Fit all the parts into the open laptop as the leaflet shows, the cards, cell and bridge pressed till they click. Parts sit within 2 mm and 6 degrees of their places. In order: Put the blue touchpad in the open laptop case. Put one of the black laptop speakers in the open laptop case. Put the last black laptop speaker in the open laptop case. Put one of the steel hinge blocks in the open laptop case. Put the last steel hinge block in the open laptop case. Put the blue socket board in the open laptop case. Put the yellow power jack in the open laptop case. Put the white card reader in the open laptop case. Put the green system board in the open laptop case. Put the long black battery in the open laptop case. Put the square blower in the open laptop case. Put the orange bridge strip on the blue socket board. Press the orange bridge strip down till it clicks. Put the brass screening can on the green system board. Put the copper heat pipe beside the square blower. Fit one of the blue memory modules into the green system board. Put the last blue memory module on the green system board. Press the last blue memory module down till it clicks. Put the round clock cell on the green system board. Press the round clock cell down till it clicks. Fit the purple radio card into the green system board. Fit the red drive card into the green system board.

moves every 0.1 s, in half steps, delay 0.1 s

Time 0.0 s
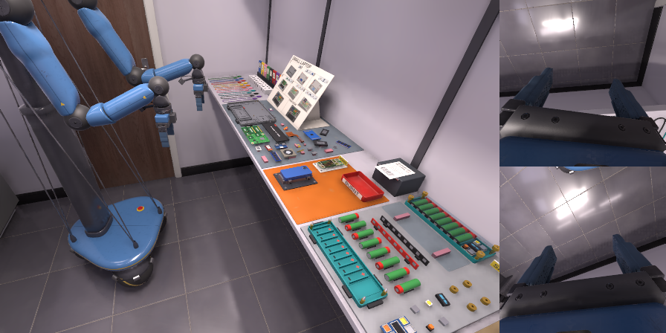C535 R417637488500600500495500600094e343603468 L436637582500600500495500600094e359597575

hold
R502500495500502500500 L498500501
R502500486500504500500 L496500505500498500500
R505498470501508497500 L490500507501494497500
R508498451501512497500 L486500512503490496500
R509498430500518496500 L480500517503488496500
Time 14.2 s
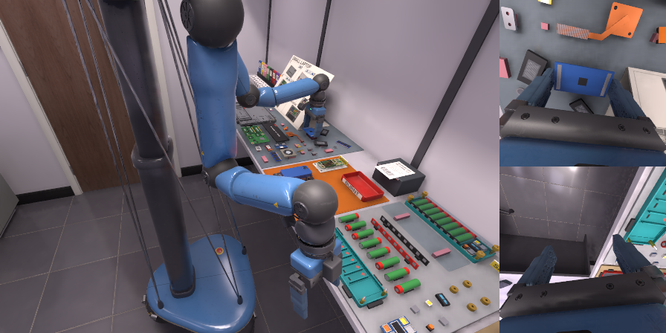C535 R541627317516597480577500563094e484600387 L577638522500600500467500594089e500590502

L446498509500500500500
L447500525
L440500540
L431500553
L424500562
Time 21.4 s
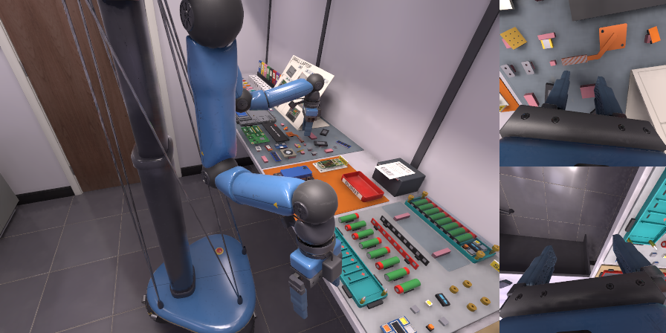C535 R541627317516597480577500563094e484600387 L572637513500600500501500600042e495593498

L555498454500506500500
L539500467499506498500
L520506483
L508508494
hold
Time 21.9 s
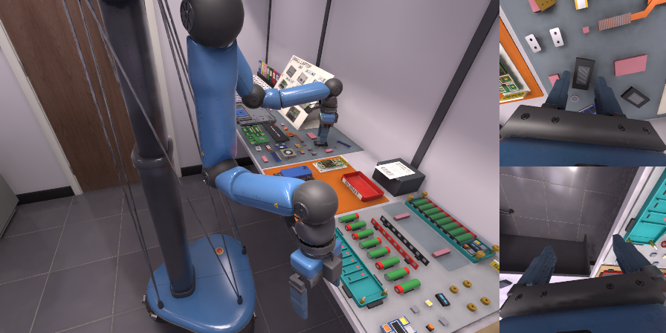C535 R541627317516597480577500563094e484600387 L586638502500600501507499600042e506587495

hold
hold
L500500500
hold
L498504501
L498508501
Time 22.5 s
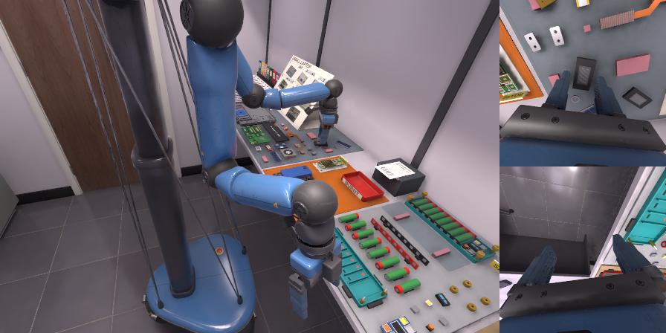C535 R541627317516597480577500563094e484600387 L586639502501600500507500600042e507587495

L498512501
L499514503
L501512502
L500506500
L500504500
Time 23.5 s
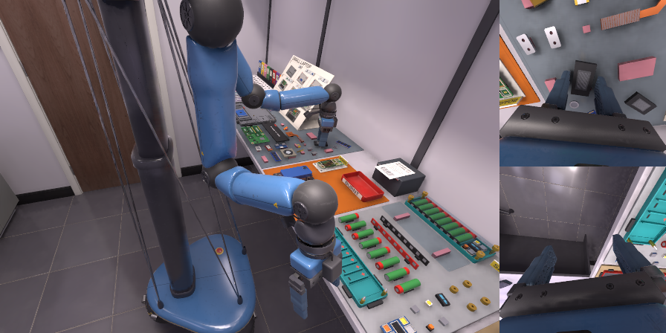C535 R541627317516597480577500563094e484600387 L586643502501600500507500600042e506588496

hold
hold
hold
hold
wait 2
L498488501
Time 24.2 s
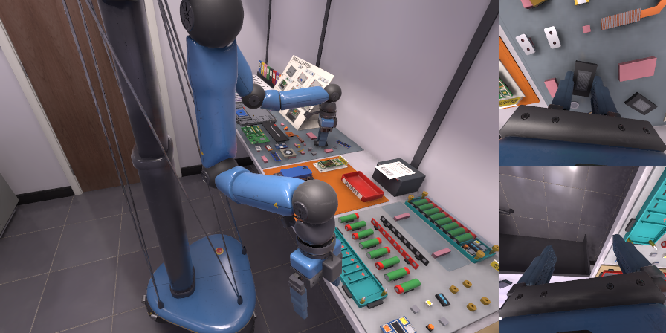C535 R541627317516597480577500563094e484600387 L586643502501600500507500600031e506588496

L496478502
L486474507500498500500
L473474514500496500500
L456484527500494500500
L439494538498492501500
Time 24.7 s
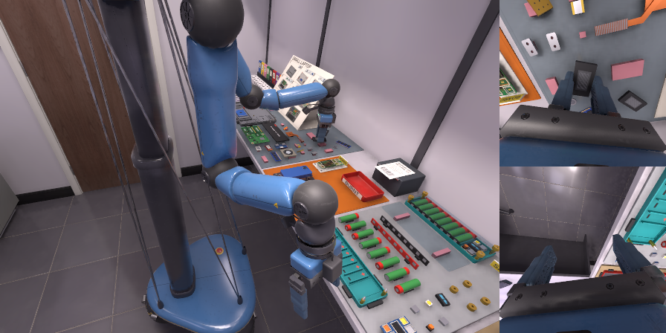C535 R541627317516597480577500563094e484600386 L582637504501600500505500600031e501590496

L423500546498490501500
L412500552500488500500
L409500555501488502500
L409500555501488502500
L408500554501488502500
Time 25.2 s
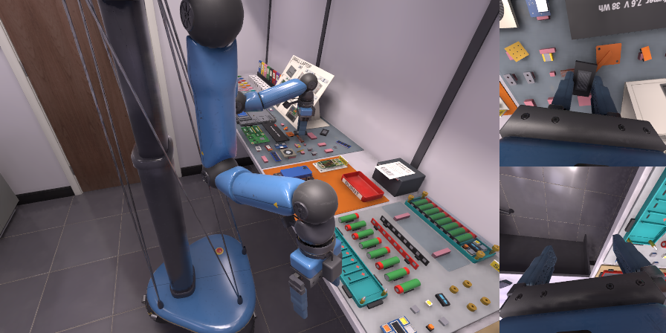C535 R541627317516597480577500563094e484600386 L562637517501600500496500600031e486596498

L410500553500488500500
L411500555500486500500
L409500555501486502500
L409500555501488502500
L409500555501488502500
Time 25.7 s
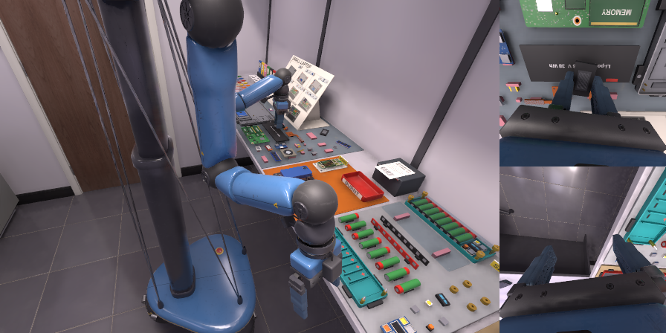C535 R541627317516597480577500563094e484600386 L536637532501600499483501599031e468599496

L410500557501488502500
L410502557501488502500
L415502553503488501500
L424502548503490501500
L439506538501492502500
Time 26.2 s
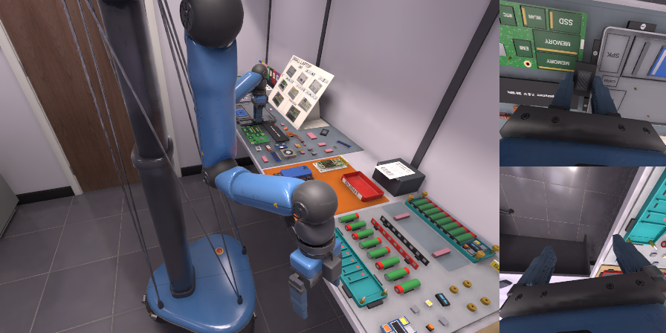C535 R541627317516597480577500563094e484600386 L511637547501600500472501596031e459600490

L458512528501494502500
L477516516
L490514507
hold
hold
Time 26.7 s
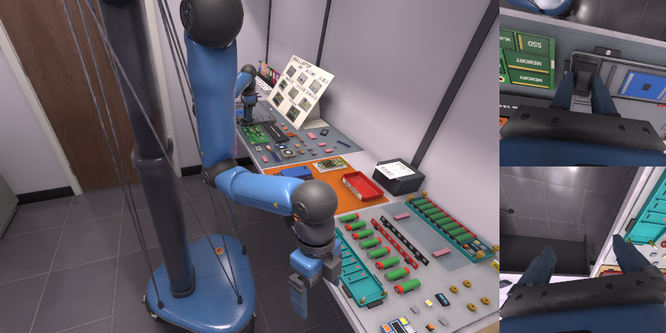C535 R541627317516597480577500563094e484600387 L501640553500600500468500595031e458599488

L500500500
L498500501500498500500
hold
L500500500
hold
L500502500
L500506500
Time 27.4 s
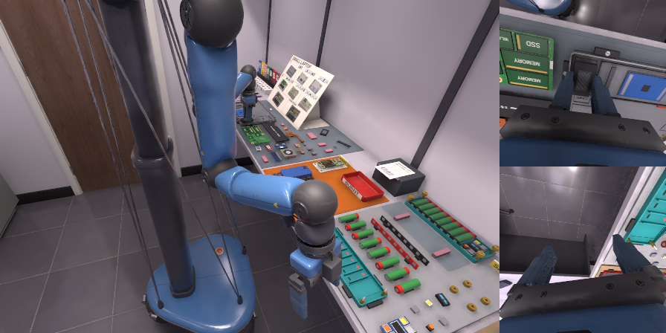C535 R541627317516597480577500563094e484600387 L501640553500600500467500594031e458599488

L500508500
L500506500
L500504500
hold
hold
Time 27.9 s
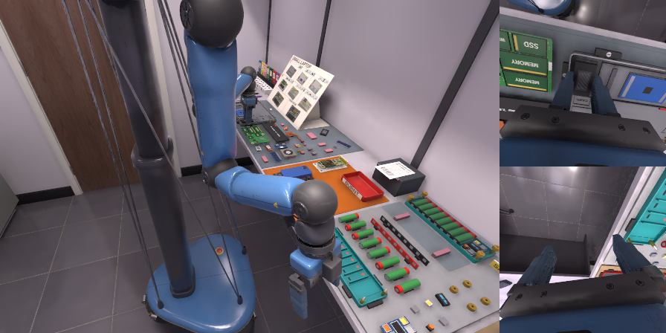C535 R541627317516597480577500563094e484600387 L501642553500600500467500594031e458599487

L500500500
hold
hold
L500500500500500500504
hold
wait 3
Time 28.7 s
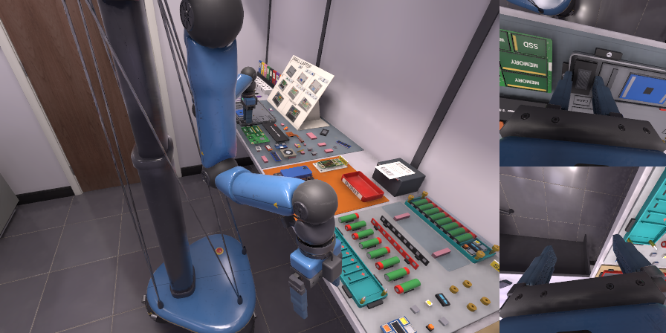C535 R541627317516597480577500563094e484600387 L501642553500600500467500594035e458599487

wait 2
L500490500
L502480499
L513476495500498500500
L528478488500494500507
L549486482500490500500
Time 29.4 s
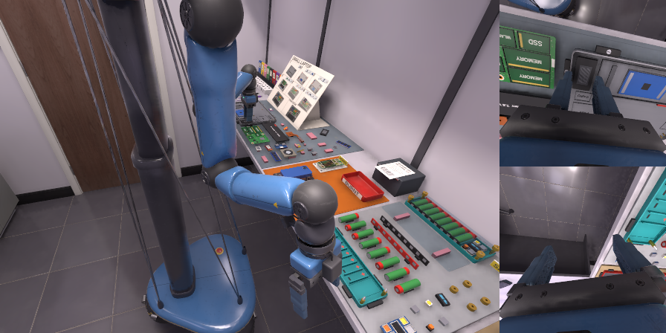C535 R541627317516597480577500563094e484600387 L503638552500600500466500594035e459600489

L568494474500486500500
L585500468500482500500
L594500463499480498500
L600500462499480498500
L602500461499480498500
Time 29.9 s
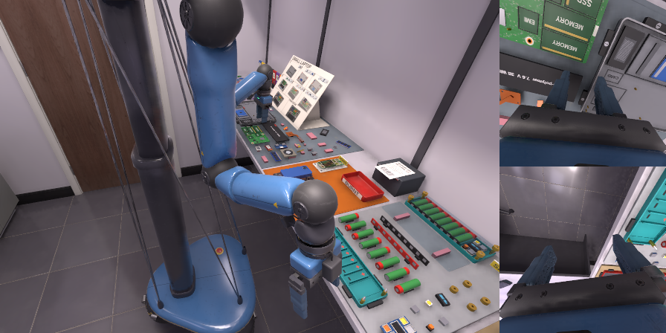C535 R541627317516597480577500563094e484600387 L522637545500600501453499588042e464600494

L600500462499480498500
L600498462499480498500
L602498461499478498500
L600500462499478498500
L600500462499480498500
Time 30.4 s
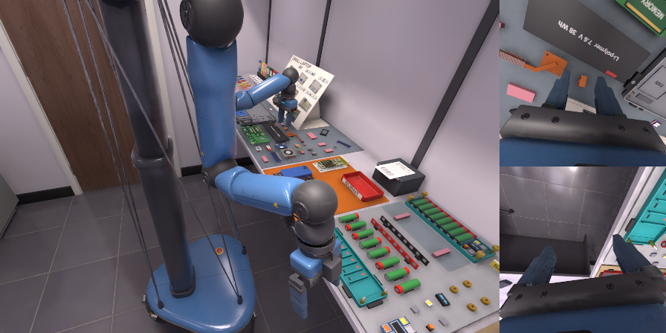C535 R541627317516597480577500563094e484600387 L550637534500600501437500577042e480597501

L600498462500480500500
L600498462500480500500
L596500464499480498500
L584500471499480498500
L571498481499480498500
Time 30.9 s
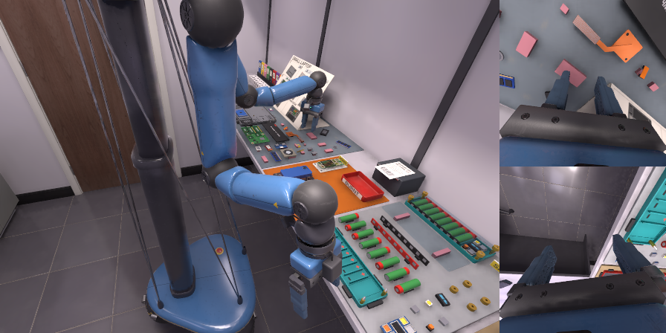C535 R541627317516597480577500563094e484600387 L577637524500600501423499564042e501590503

L560498503499480498500
L551500521499482498500
L541508533499486498500
L532514535499490498500
L517514525
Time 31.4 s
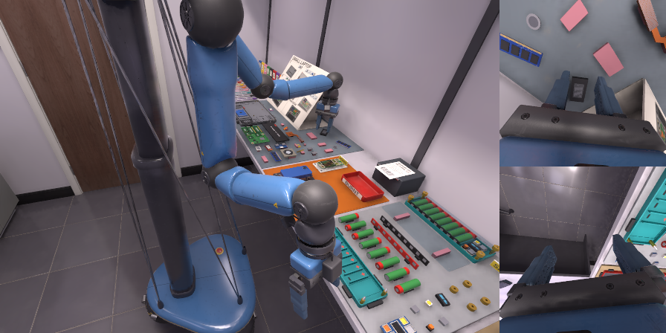C535 R541627317516597480577500563094e484600387 L593638526500600500413500549042e516580506

L507512510502498499500
hold
L500500500
hold
hold
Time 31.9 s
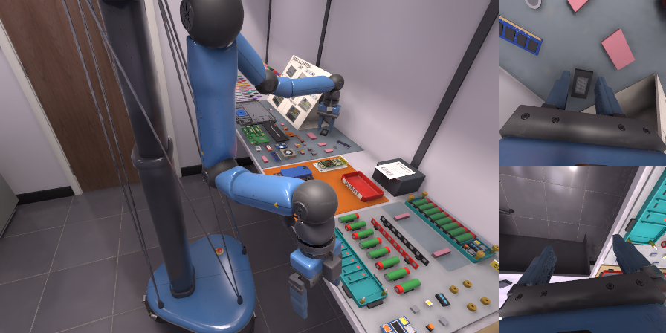C535 R541627317516597480577500563094e484600387 L596641529500600500412500547042e519577508

L500504500
L500508500
L500512500
L497514499
L497510499
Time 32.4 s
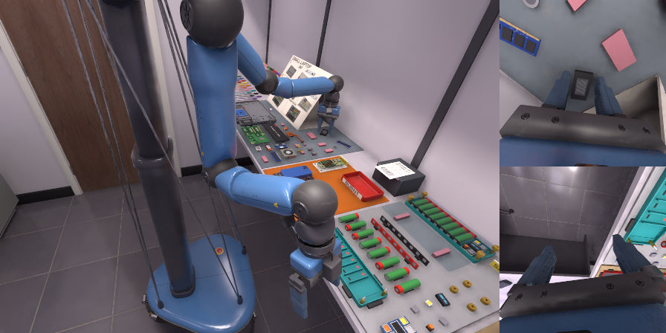C535 R541627317516597480577500563094e484600387 L596643529500600500412500547042e519577508

L500506500
L500504500
L500504500
L500504500
L500502500
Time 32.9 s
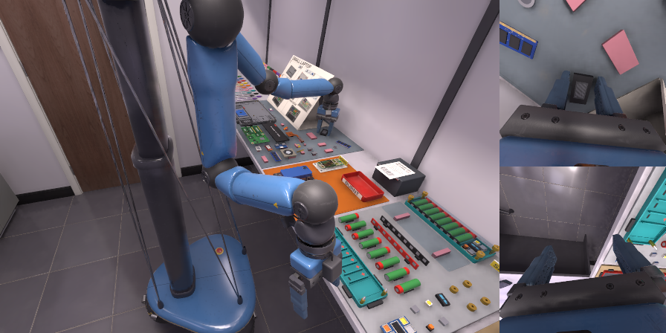C535 R541627317516597480577500563094e484600387 L596645529500600500412500547042e519577508

L500502500
L500500500500502500487
hold
hold
hold
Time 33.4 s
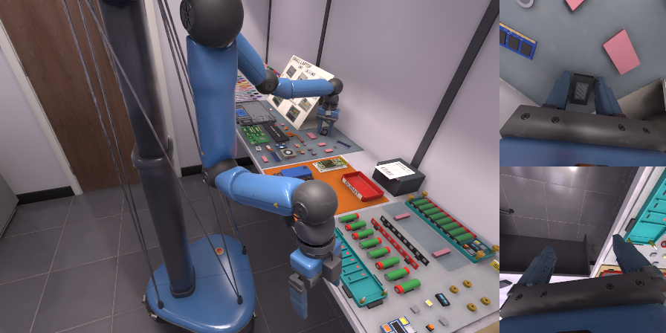C535 R541627317516597480577500563094e484600387 L596645529500600500412500548035e519577508

hold
hold
L498490501
L497480499
L494468496
L484462490500502500500
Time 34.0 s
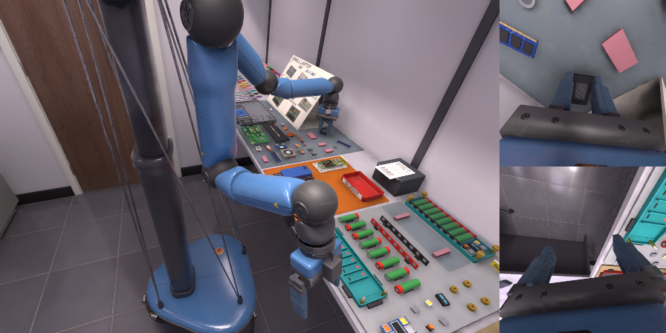C535 R541627317516597480577500563094e484600387 L596643529500600500412500548031e519577508

L468472481498504501500
L451488471498508501500
L433496462500510500500
L419498456500512500500
L415500465500514500500
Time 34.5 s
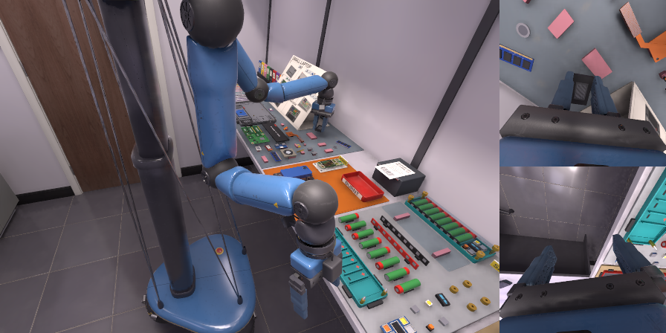C535 R541627317516597480577500563094e484600386 L585637523501600500415500552031e507586503

L416502485501514502500
L418502511501514502500
L422500536498514501500
L424500557498514501500
L426502570501512502500
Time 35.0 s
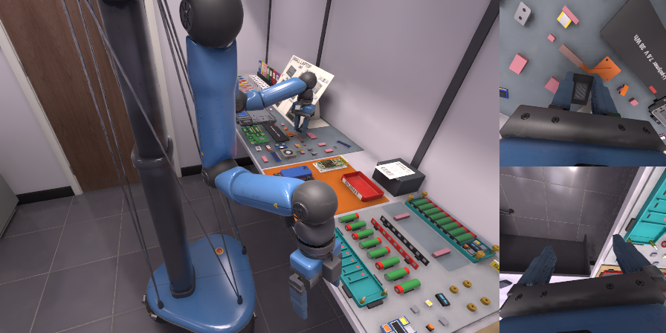C535 R541627317516597480577500563094e484600386 L562637522501600500423501563031e487596499

L426502574501512502500
L428500575501514502500
L428500575501514502500
L426500576500514500500
L426500576500514500500
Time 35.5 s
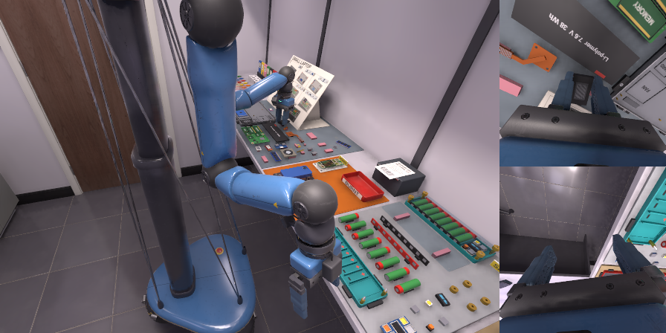C535 R541627317516597480577500563094e484600386 L539637544500600500432501574031e474598501

L426500576501514502500
L426500576501514502500
L426500576503514501500
L427500578503512501500
L427500578501512502500
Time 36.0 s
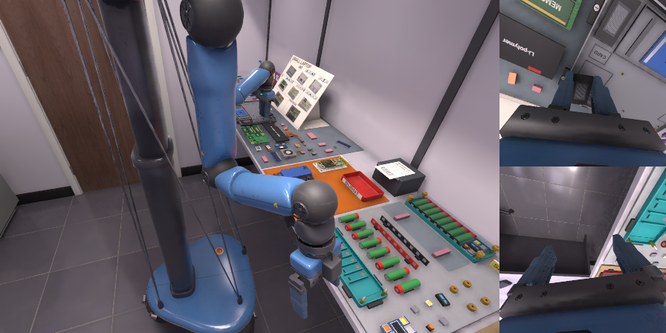C535 R541627317516597480577500563094e484600386 L521637562501600500442501581031e471598503

L427500578501514502500
L427500578501514502500
L426500576501514502500
L427498578503514501500
L427498578502514499500
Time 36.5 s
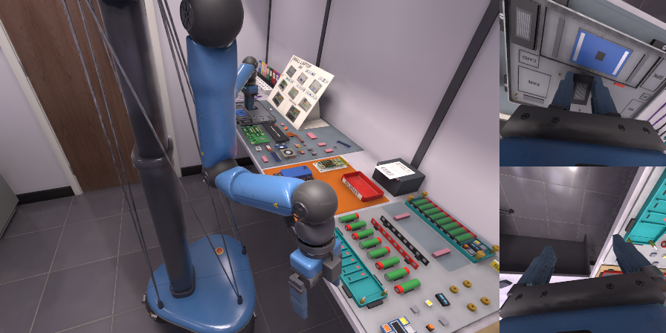C535 R541627317516597480577500563094e484600386 L500637583500600499453501588031e470597512

L428498575500514500500
L433500570501512502500
L439500565501510502500
L452504551501508502500
L466510535501506502500
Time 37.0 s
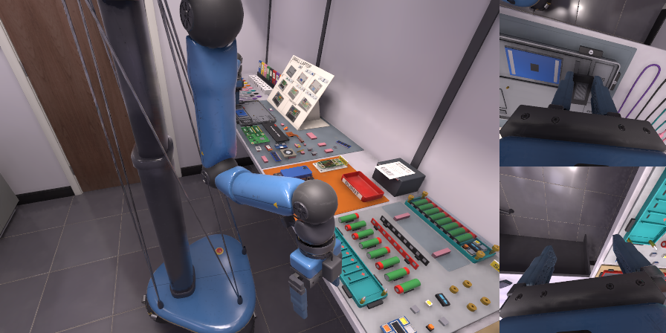C535 R541627317516597480577500563094e484600386 L480637604500600499465501594031e467592528

L481514519503504501500
L492512506
L498506501500500500500
hold
hold
